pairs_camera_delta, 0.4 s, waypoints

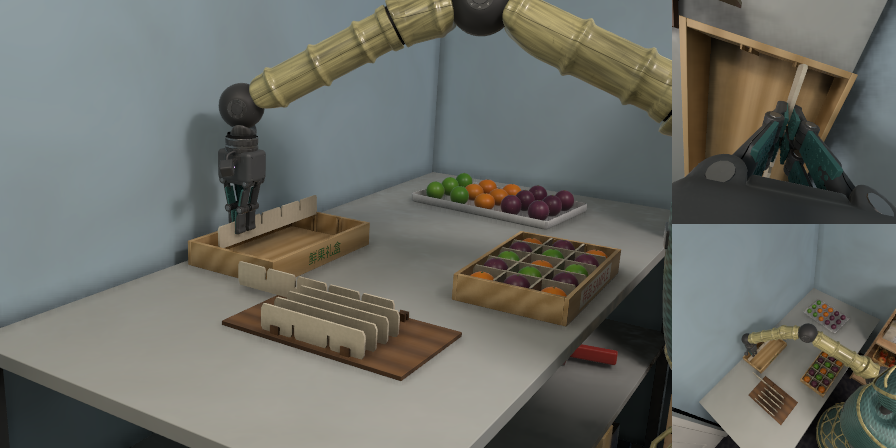R -186 -2 1656, -3 96 28, -83 -18 53, 3. Base. Camera 1321, 3 -96 -28

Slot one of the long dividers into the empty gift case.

position x=+0 y=+15 z=+4 grip=-3 | base forward=+0 left=+0 turn_left=+0.0
